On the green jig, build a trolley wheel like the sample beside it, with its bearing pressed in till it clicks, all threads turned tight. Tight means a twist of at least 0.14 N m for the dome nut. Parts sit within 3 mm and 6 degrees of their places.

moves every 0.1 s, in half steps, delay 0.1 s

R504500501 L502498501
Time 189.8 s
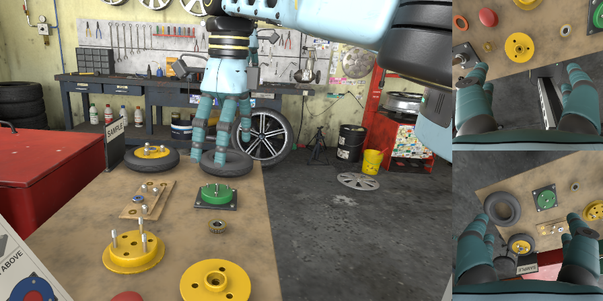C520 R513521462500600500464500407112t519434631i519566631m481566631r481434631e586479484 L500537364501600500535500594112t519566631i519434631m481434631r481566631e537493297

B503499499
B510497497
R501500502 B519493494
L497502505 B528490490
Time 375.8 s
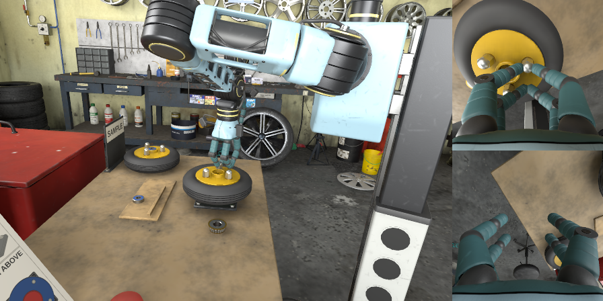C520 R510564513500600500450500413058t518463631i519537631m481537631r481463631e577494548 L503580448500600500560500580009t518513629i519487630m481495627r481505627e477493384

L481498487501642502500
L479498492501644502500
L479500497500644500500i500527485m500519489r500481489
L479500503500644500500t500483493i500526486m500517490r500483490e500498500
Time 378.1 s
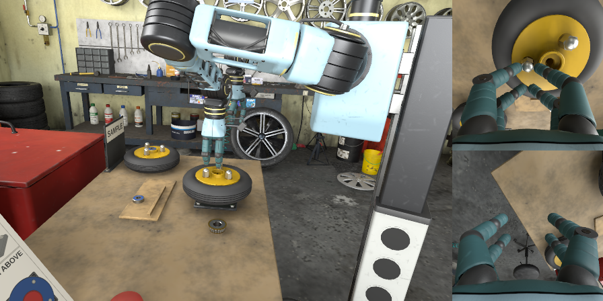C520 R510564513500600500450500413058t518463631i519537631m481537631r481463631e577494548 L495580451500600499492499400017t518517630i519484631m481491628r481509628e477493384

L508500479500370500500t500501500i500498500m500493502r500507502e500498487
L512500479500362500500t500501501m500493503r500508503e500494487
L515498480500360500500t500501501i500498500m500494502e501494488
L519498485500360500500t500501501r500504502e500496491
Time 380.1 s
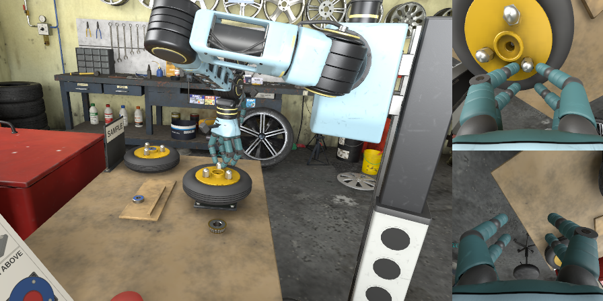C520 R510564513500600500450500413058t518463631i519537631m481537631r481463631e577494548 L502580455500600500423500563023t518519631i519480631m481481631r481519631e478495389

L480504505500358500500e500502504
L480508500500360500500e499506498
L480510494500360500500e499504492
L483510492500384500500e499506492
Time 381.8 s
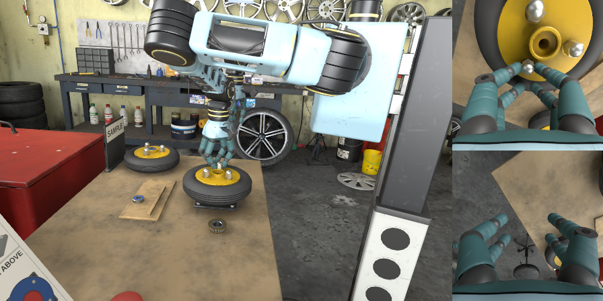C520 R510564513500600500450500413058t518463631i519537631m481537631r481463631e577494548 L497583455500600500414499449015t518516631i519485632m481488631r481511631e477496388

L516498501500596500500t500467479i500544465m500539466r500461466
L520498500500604500500t500470481i500542467m500534470r500466470
L519498498500598500500t500470481i500543466m500534470r500466470
L518498496500588500500i500543465m500535470r500465470
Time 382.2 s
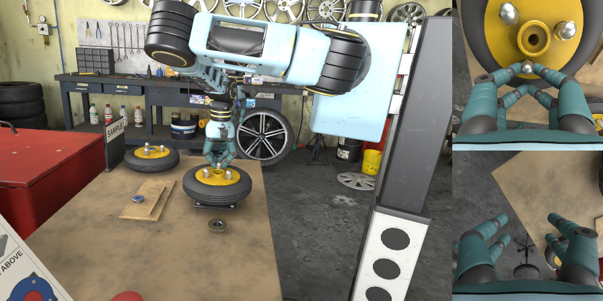C520 R510564513500600500450500413058t518463631i519537631m481537631r481463631e577494548 L499583456500600500400500502010t518512630i519486630m481495628r481505628e477496389

L514496496500572500500t500469481m500535469r500465469e502492504
L511496495500556500500
L508496494500540500500
L506498495500526500500
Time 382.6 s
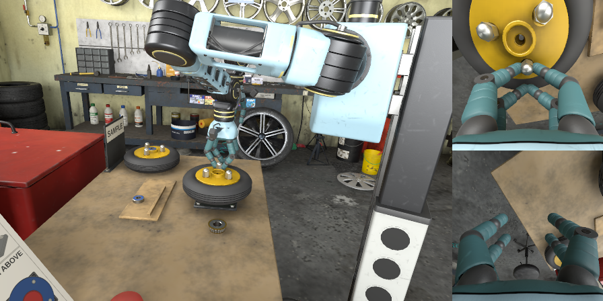C520 R510564513500600500450500413058t518463631i519537631m481537631r481463631e577495548 L501583456500600500408500539010t519512630i519486630m481495628r481505628e478496390

hold
hold
hold
L503498497498502501500
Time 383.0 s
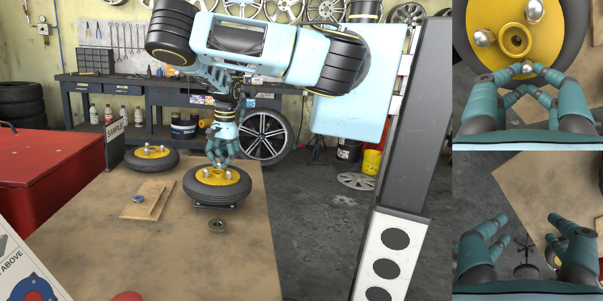C520 R510564513500600500450500413058t518463631i519537631m481537631r481463631e577495548 L502583455500600500413500549010t519513630i519486630m481495628r481505628e478496390

hold
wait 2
Lt499483492i500526486m500520487r500480487
Lt499500500i500499500m500499500r500499500
Lt500502500i500498500m500498500r500502500
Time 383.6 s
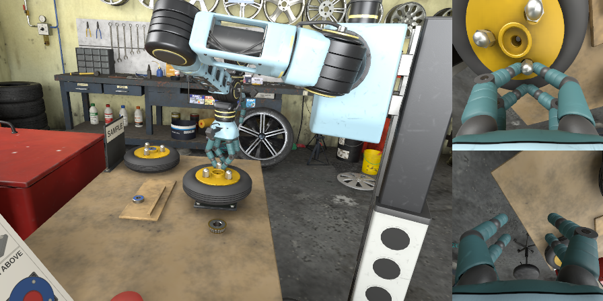C520 R510564513500600500450500413058t518463631i519537631m481537631r481463631e577495548 L502583455500600500413500549011t519513630i519486631m481495628r481505628e478495390

L501498497t500504500i500496500m500496500r500504500
Lt500506500i500493500m500491501r500510501
Lt499507500i500493500m500489502r500512502
Lt499504500i500496500m500490502r500511502
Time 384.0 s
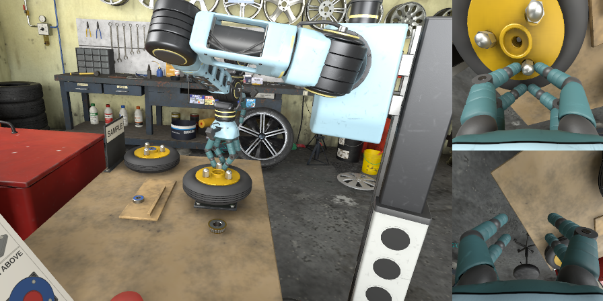C520 R510564513500600500450500413058t518463631i519537631m481537631r481463631e577495548 L502583455500600499413500550022t519519630i519481631m481488629r481511629e478495390

Li500499500m500493501
Lm500495501r500504501
Lt500500501r500503501
L501490497
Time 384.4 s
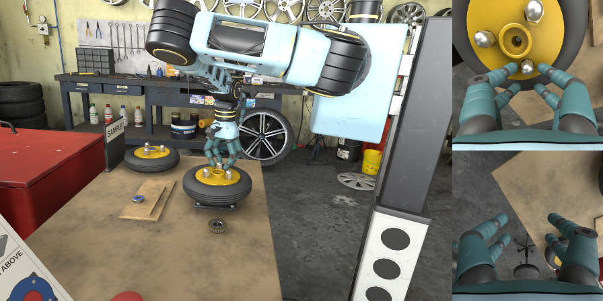C520 R510564513500600500450500413058t518463631i519537631m481537631r481463631e577495548 L502583455500600499413500550028t518522630i519478631m481480630r481520631e478495390

L501476497
L502462499
L502456499
L502462499
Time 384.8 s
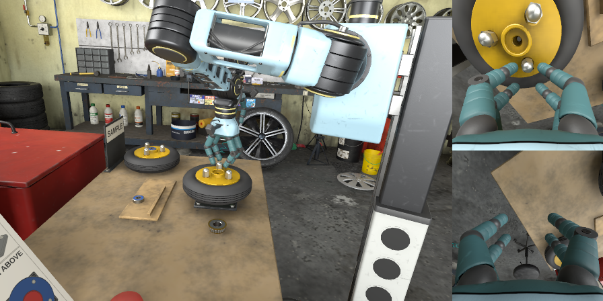C520 R510564513500600500450500413058t518463631i519537631m481537631r481463631e577495548 L502580455500600500413500550028t518522631i519478631m481479631r481521631e478494389

hold
L501490497
hold
hold
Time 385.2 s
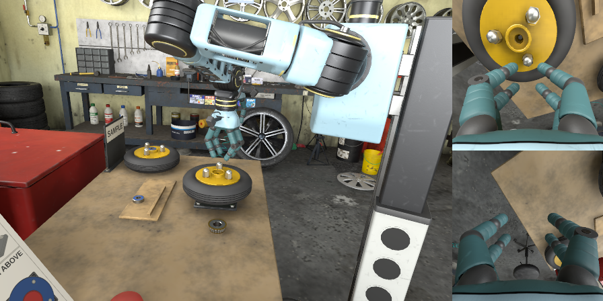C520 R510564513500600500450500413058t518463631i519537631m481537631r481463631e577495548 L502575455500600499413500550028t518522631i519478631m481479631r481521631e478492388

hold
Lt500502500i500498501m500497501r500503500
Lt500512503i500487504m500487504r500513503
Lt500528503i500471503m500471503r500529503
Lt500537500i500462500m500462500r500538500
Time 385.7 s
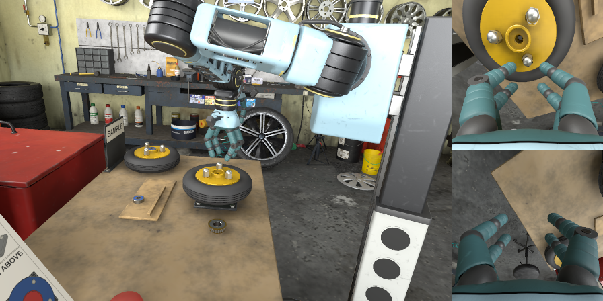C520 R510564513500600500450500413058t518463631i519537631m481537631r481463631e577495548 L502575455500600499413500550041t518529633i519472633m481472633r481528633e478492388

Lt500532497i500467497m500466497r500534497
hold
hold
Lr500504499
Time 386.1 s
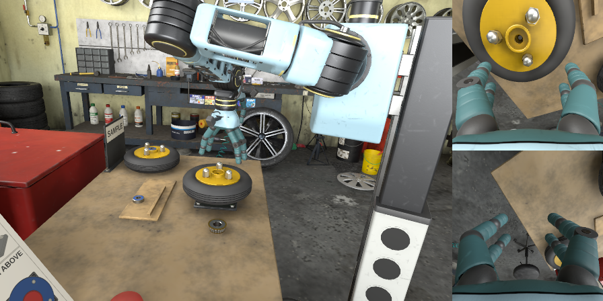C520 R510564513500600500450500413058t518463631i519537631m481537631r481463631e577495548 L502575455500600499413500550112t518565632i519437632m481436632r481564632e478492388

hold
L497502497t500488500i500511500m500512500r500488500
L489504494503498501500
L478508490t500490499i500511499
L470510487500496500500t500491499i500510499m500509499r500490499
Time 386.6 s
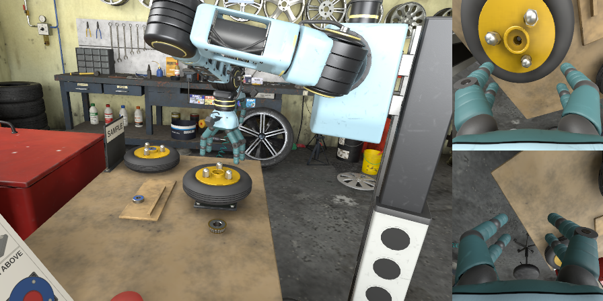C520 R510564513500600500450500413058t518463631i519537631m481537631r481463631e577495548 L501575455500600500413500549095t518555632i519444632m481444632r481556632e478492388

L462514484500496500500t500490499i500510499m500510499r500489499
L455516483500494500500t500488494i500512494m500510497r500489496
L447520480500492500500t500487487i500513488m500511490r500488488
L439522477500492500500t500484482i500517482m500515484r500483482
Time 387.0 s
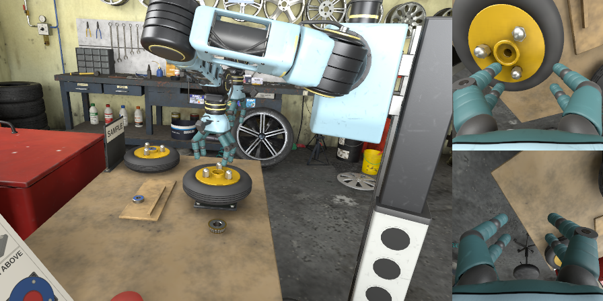C520 R510564513500600500450500413058t518463631i519537631m481537631r481463631e577495548 L492578452500600500411500546065t518540626i519459627m481457629r481542628e477494383

L434524475500492500500t500487486i500514485m500515484r500485484
L428526473501492502500t500491490i500511489m500512487r500489488
L424528473501490502500t500497496i500504495m500495504r500496495
L424528473499490503500t500498498i500502497r500498497
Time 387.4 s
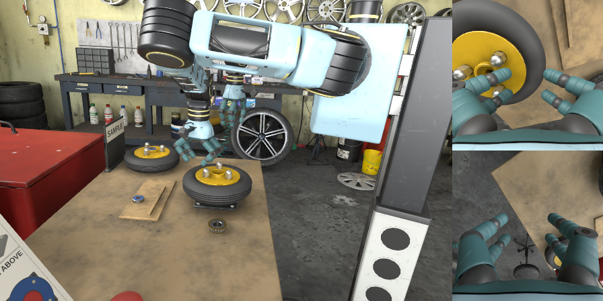C520 R510564513500600500450500413058t518463631i519537631m481537631r481463631e577495548 L480583448500600500409500542037t519526610i519473612m481470614r481527611e477497378

L421526472499490503500t500498499i500502499m500505497r500497499e500510485
L423528471501490502500t500493497i500510496m500520488r500490496
L423528471501490502500t500500499i500501499m500510490r500499499
L424530473500490500500t500497498i500506496m500505497r500494496
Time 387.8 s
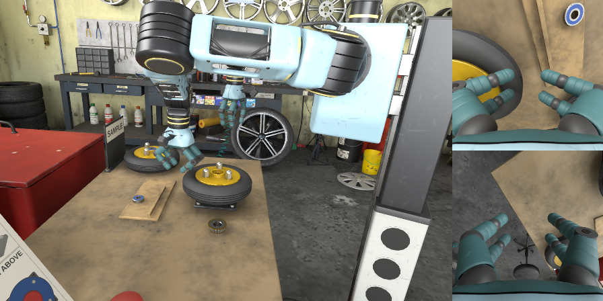C520 R510564513500600500450500413058t518463631i519537631m481537631r481463631e577495548 L469587444500600500407500537028t519522609i519478609m481476613r481522609e477499375

L427528474500490500500t500504502i500496501m500496499r500504501
L429530475501492502500
L436528476501492502500m500498499
L443528480499492503500t500501500
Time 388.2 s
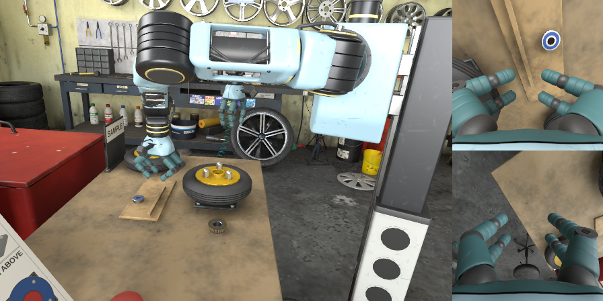C520 R510564513500600500450500413058t518463631i519537631m481537631r481463631e577495548 L456592440501600500405501532033t519525610i519476609m481475610r481524609e477502374

L452526482r500501500
L463524486499494503500
L474522490501496502500
L481522493501496502500
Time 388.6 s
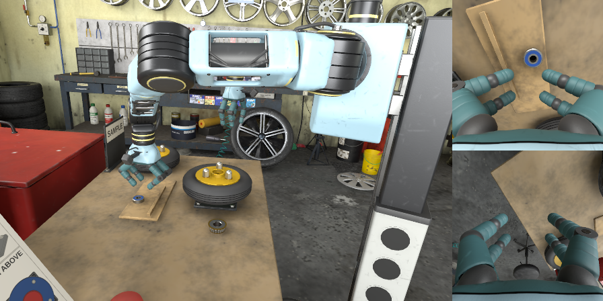C520 R510564513500600500450500413058t518463631i519537631m481537631r481463631e577495548 L447598437500600500404500528034t519525610i519475610m481475610r481525610e477506375

L489518494
hold
hold
hold
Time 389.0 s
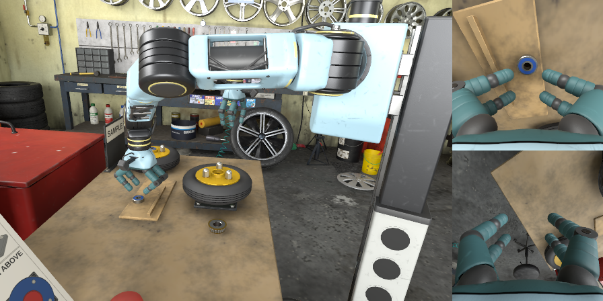C520 R510564513500600500450500413058t518463631i519537631m481537631r481463631e577495548 L445600436500600500404500527034t519525610i519475610m481475610r481525610e477508376

hold
L502510499
L502520499
L502526499
L502522499
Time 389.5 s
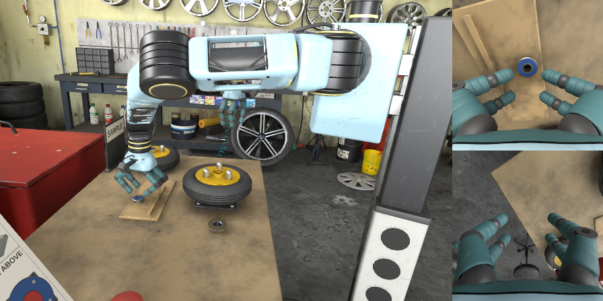C520 R510564513500600500450500413058t518463631i519537631m481537631r481463631e577495548 L445602436500600500404500527034t519525610i519475610m481475610r481525610e477509377

L504514498
hold
hold
hold
Lt500496499i500504499m500504499r500496499
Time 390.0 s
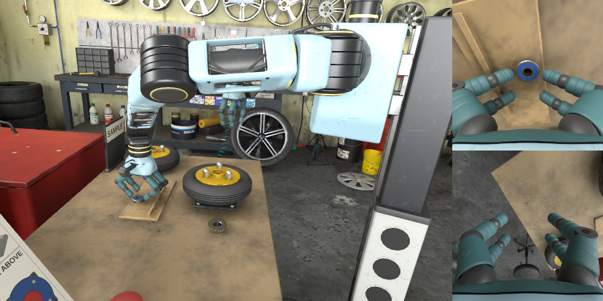C520 R510564513500600500450500413058t518463631i519537631m481537631r481463631e577495548 L445605436500600500404500527034t519525610i519475610m481475610r481525610e477510377

hold
Lt500495499i500504499r500496499
Lt500495500i500505500m500505500r500495500
Lt500495500i500505500m500505500r500495500
Lt500495500i500505500m500505500r500495500
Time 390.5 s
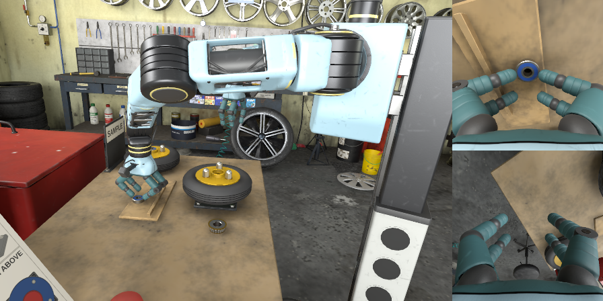C520 R510564513500600500450500413058t518463631i519537631m481537631r481463631e577495548 L445605436500600500404500527025t519520609i519479609m481479609r481521609e477510377

Lt500495500i500503500m500505500r500495500
Lt500501500i500499500m500505500r500495500
Lt500501500m500505500r500495501
L502502499i500500499m500505500r500495500
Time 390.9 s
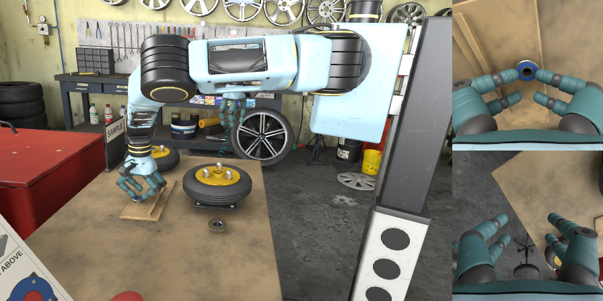C520 R510564513500600500450500413058t518463631i519537631m481537631r481463631e577495548 L445605436499600500404499527020t519517610i519481610m481485609r481515609e477510377

Lm500505500r500495500
Lm500505500r500495500
Lm500505500r500495500
Lm500505500r500495500
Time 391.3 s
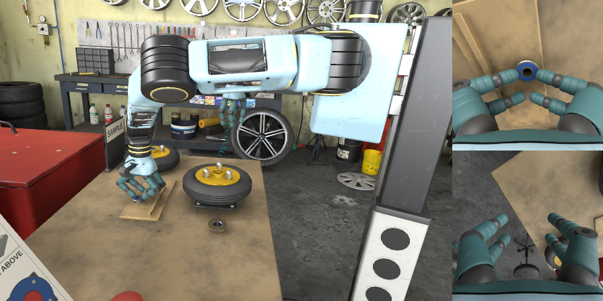C520 R510564513500600500450500413058t518463631i519537631m481537631r481463631e577495548 L445605436499600500404499527021t519518609i519481609m481490609r481509609e477510377

Lt500498499i500502499m500502498r500498498
Lt500495498i500507497m500505496r500495496
Lt500493496i500510495m500508493r500492493
Lt500493496i500511494
L502498499
L502488499
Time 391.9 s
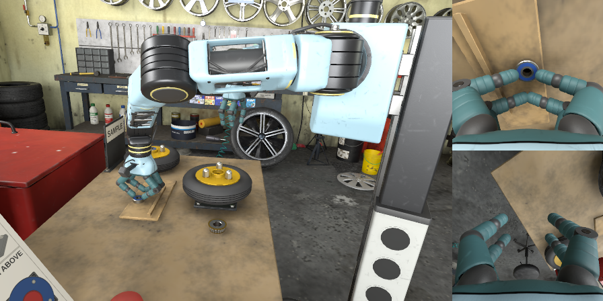C520 R510564513500600500450500413058t518463631i519537631m481537631r481463631e577495548 L445605436499600500404500527020t519517609i519481609m481494608r481505608e477511377

L502474499500504500500
L504450498500510500500
L511430500500520500500
Re497498499 L528406503500530500500e501448473
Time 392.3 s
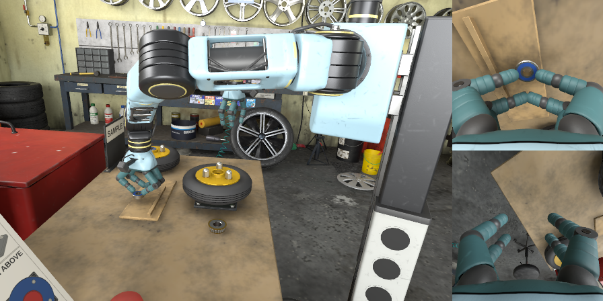C520 R510564513500600500450500413058t518463631i519537631m481537631r481463631e577495548 L446598436499600500405499532020t519517609i519481609m481494608r481505608e477507375

L548390504500538500500e504438470
L581394509499546498500
L612410515499550498500
L638442519499550498500
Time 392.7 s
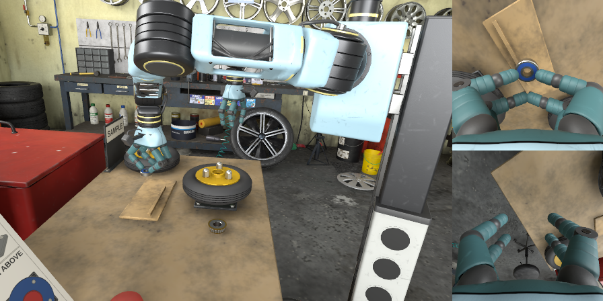C520 R510564513500600500450500413058t518463631i519537631m481537631r481463631e577494548 L454582437499600501414499551020t519517609i519481609m481494608r481505608e477499370

L651468519499550498500
L659488520499552498500
L659498520499552498500
L647504519499546498500e495492542
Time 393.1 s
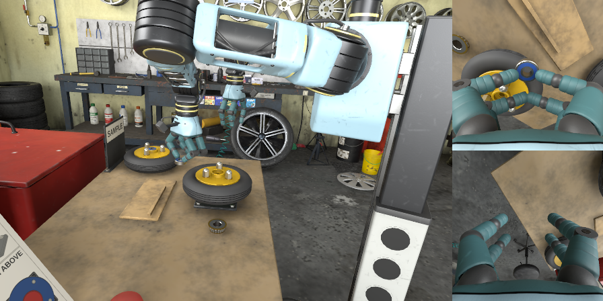C520 R510564513500600500450500413058t518463631i519537631m481537631r481463631e577494548 L479577441499600500433499574019t519517609i519481609m481494608r481505608e478494368

L628508516499540498500e495494553
L600512512499532498500
L571516507499524498500
L541512503501514497500
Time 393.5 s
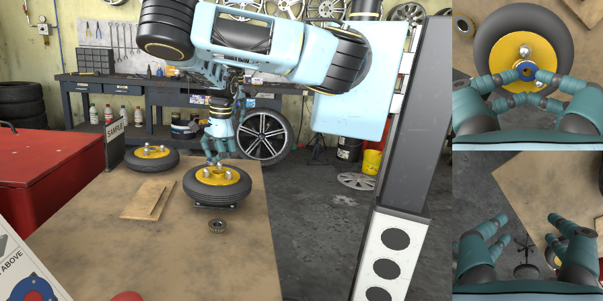C520 R510564513500600500450500413058t518463631i519537631m481537631r481463631e577494548 L499578444499600500451499587019t519517609i519481609m481494608r481505608e477493376

hold
hold
L504500498
hold
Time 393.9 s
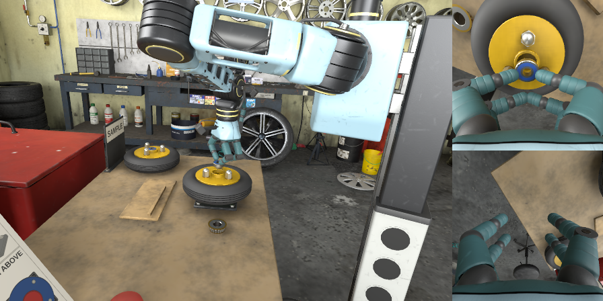C520 R510564513500600500450500413058t518463631i519537631m481537631r481463631e577494548 L503580444500600501455499589019t519517609i519481609m481494608r481505608e477494379

hold
L501510497
L499520498
L499524498
L501522497
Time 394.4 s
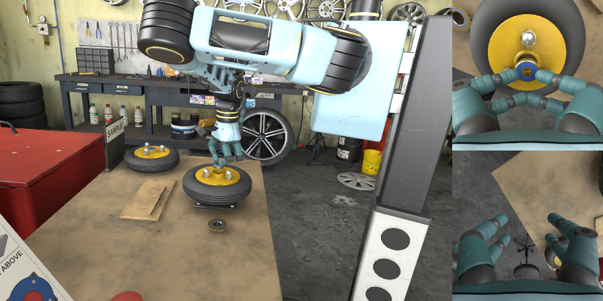C520 R510564513500600500450500413058t518463631i519537631m481537631r481463631e577494548 L503581444500600501455500589019t519517609i519481609m481494608r481505608e477495379

L502520499
L502518499
L502512499
hold
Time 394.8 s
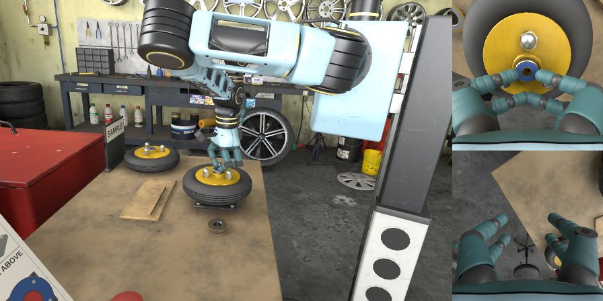C520 R510564513500600500450500413058t518463631i519537631m481537631r481463631e577494548 L503585444500600500455500589019t519517609i519481609m481494608r481505608e477497380

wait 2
Lt500495497i500509495m500505496r500495496
Lt500498499i500503498m500502499r500498499
Lt500501500i500499500m500499500r500501500
Lt500503500i500496500m500497500r500503500
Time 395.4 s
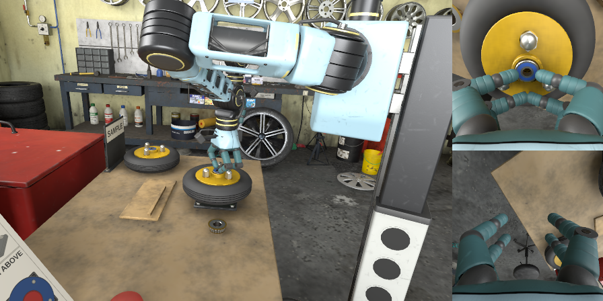C520 R510564513500600500450500413058t518463631i519537631m481537631r481463631e577494548 L503586444500600501455499589020t519517609i519481609m481494608r481506608e477497380

Lt500506500i500494500m500495500r500505500
Lt500507500i500493501m500484500r500516500
Lt500504500i500497500
Lr500512501
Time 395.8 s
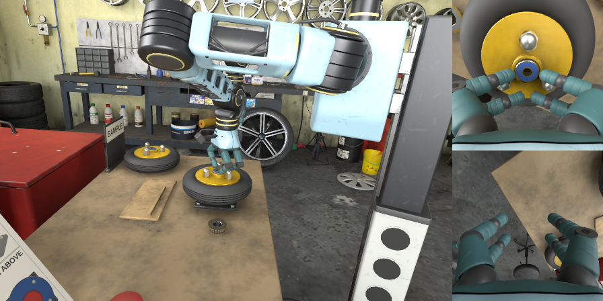C520 R510564513500600500450500413058t518463631i519537631m481537631r481463631e577494548 L503586444500600501455499589032t519524609i519475610m481482609r481518609e477497380

Lm500494500
hold
hold
L501492497r500501500
L501486497
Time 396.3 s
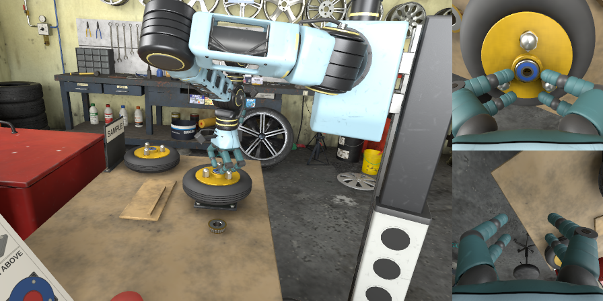C520 R510564513500600500450500413058t518463631i519537631m481537631r481463631e577494548 L503586444500600501455499589032t519524609i519475609m481476609r481523609e477497380

L501486497
hold
hold
L502498499
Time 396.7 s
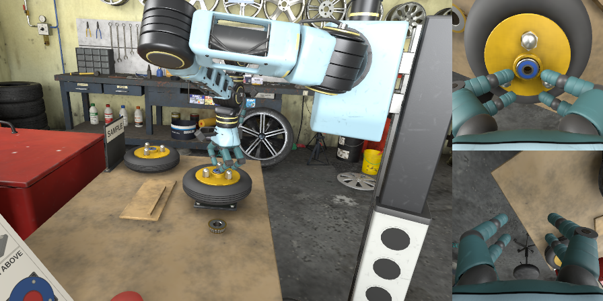C520 R510564513500600500450500413058t518463631i519537631m481537631r481463631e577494548 L503584444500600501455499589032t519524609i519475609m481476609r481524609e477496379

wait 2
Lt500495500i500505500m500505500r500495500
hold
Lt500495500i500505500r500495500
Lt500495500i500505500m500505500r500495500
